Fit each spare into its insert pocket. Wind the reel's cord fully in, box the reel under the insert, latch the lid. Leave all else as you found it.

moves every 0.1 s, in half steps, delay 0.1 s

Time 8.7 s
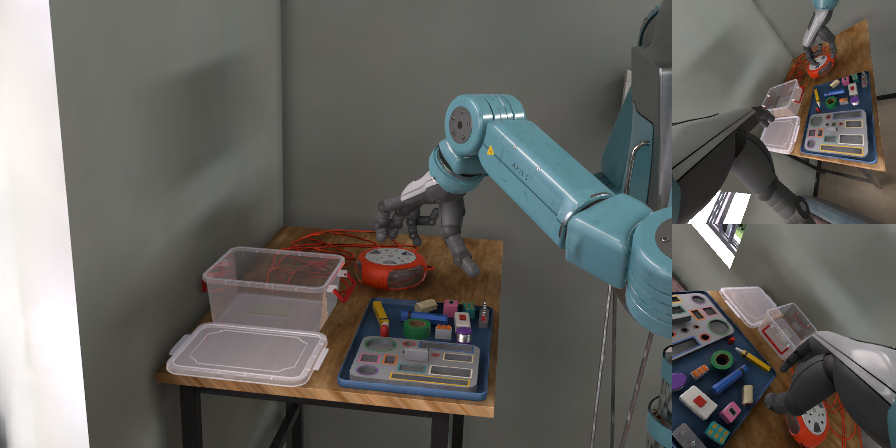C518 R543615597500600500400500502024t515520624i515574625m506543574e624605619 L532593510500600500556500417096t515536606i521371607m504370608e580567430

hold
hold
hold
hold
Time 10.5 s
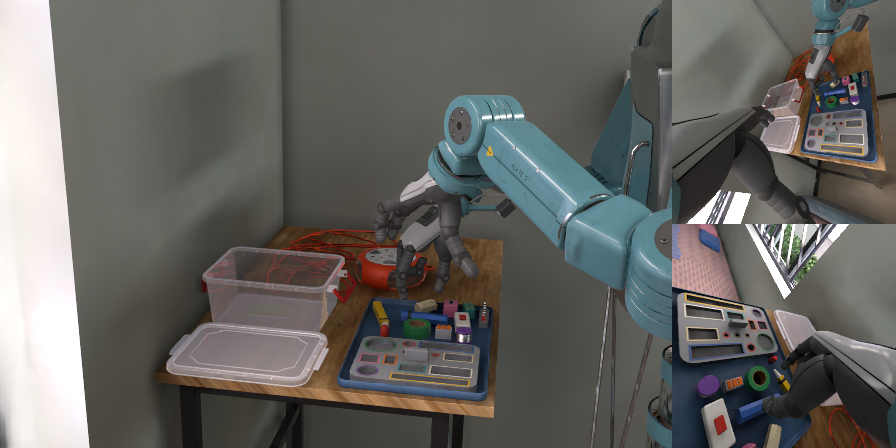C518 R537631578499600500411499454032t515514624i515580625m506543574e619603623 L532593509500600500556500417096t515536606i521371607m504370608e580567430

R495514483499486503500
R499508492
R499502498500498500500
R500500500
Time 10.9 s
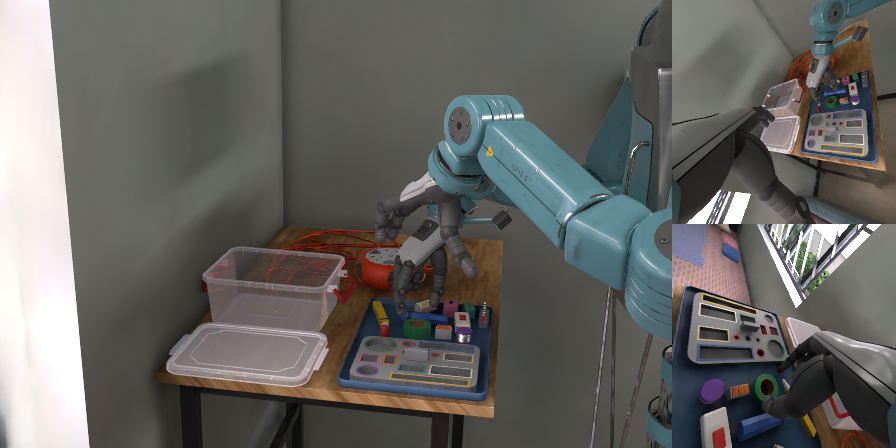C518 R535635574499600500417499445032t515514624i515580625m506543574e617603623 L532593509500600500556500417096t515536606i521371607m504370608e580567430

hold
hold
R500500500
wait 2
R500510500
R500520500
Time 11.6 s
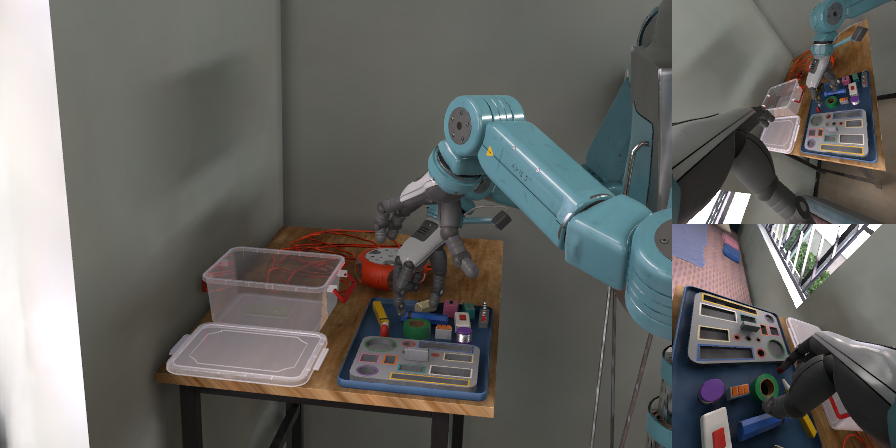C518 R535635574499600499417499444032t515514624i515580625m506543574e616603623 L532593509500600500556500417096t515536606i521371607m504370608e580567430

R502526499
R502526499
R500522500
R500516500
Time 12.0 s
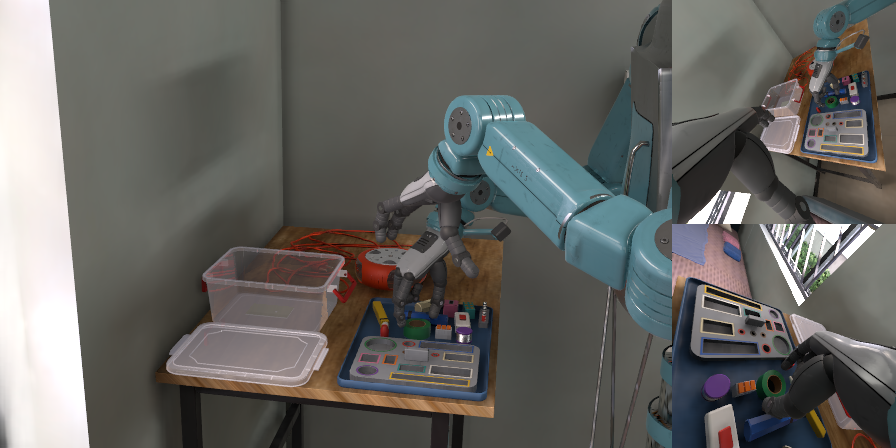C518 R536641574499600499417499444032t515514624i515580625m506543574e618603622 L532593509500600500556500417096t515536606i521371607m504370608e580567430

R500510500
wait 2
Rt500504500i500498500
Rt500506500i500495500
hold
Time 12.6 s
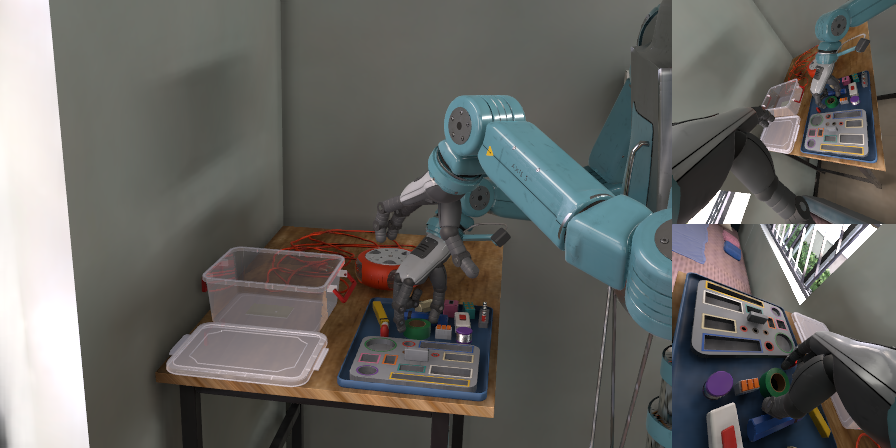C518 R536642574499600499417499444032t515515624i515579625m506543574e618603622 L532593509500600500556500417096t515536606i521371607m504370608e580567430

Rt500504500i500495500
Rt500504500i500496500
Rt500501500i500499500
Rt500507499i500493499m500500498
Rt501513498i501487498m500500497
Rt501515497i501485497m500500497
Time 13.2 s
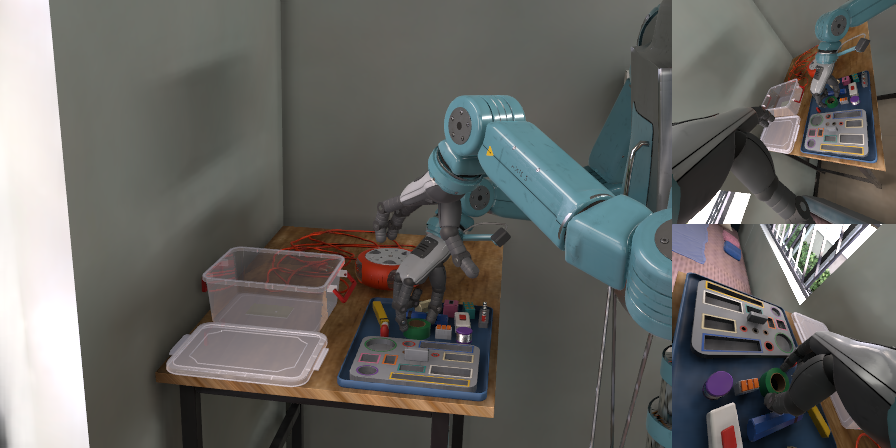C518 R536642574499600499417499444023t515520624i515574625m506544573e618603622 L532593509500600500556500417096t515536606i521371607m504370608e580567430

Rt501516497i502484497m500500497
Rt501516497m500500497
Rm500500497
Rm500500497
hold
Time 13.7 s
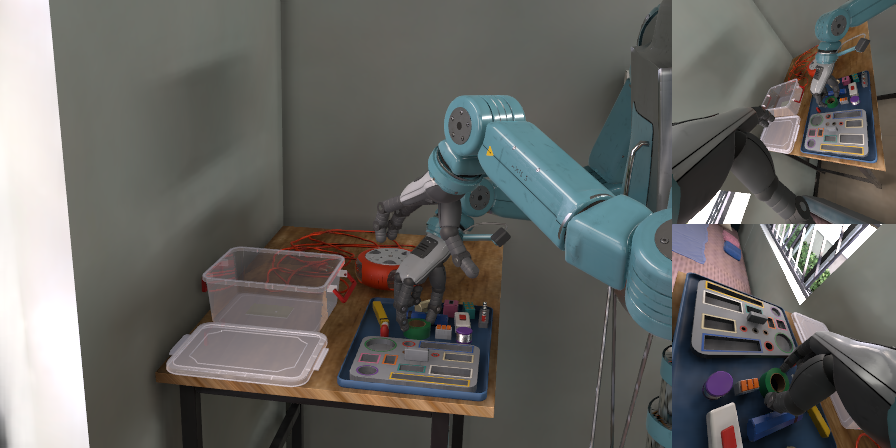C518 R536642574499600500417499444022t515521624i515573625m506544569e618603622 L532593509500600500556500417096t515536606i521371607m504370608e580567430

R500488500m500500497
R500468500
R497456497500496500500m500500497
R492454490499488498500
